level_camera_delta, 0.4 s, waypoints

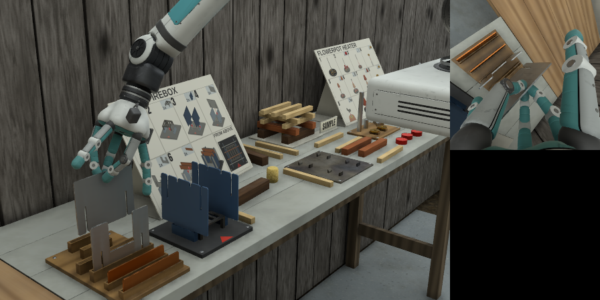R -236 402 1038, -35 84 -40, -76 0 65, 2, tips 0 -7 146, 97 -31 142, 6 7 147, -6 7 147, -93 -30 144. Base. Camera 596, 0 32 95, 100 1 0

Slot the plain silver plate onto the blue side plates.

R500481500500500500498t500509495i499500501m494491494r507492494l503501501 B500500500
